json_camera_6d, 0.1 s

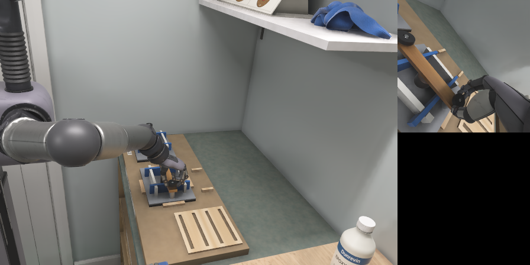R -80 155 976, -10 89 45, 94 -6 33, 22, tips 12 21 104, 20 56 105, 6 55 105, -8 33 53. Base. Camera 679, 9 -89 -45
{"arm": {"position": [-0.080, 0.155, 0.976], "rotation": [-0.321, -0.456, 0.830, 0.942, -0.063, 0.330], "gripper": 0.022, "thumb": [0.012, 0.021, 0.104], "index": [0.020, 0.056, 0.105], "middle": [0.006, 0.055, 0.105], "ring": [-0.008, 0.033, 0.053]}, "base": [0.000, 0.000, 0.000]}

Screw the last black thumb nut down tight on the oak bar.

{"arm": {"position": [-0.080, 0.156, 0.977], "rotation": [0.282, -0.412, 0.866, 0.955, 0.208, -0.212], "gripper": 0.007, "thumb": [0.013, 0.029, 0.102], "index": [0.019, 0.051, 0.104], "middle": [0.005, 0.051, 0.104], "ring": [-0.008, 0.033, 0.051]}, "base": [0.000, 0.000, 0.000]}
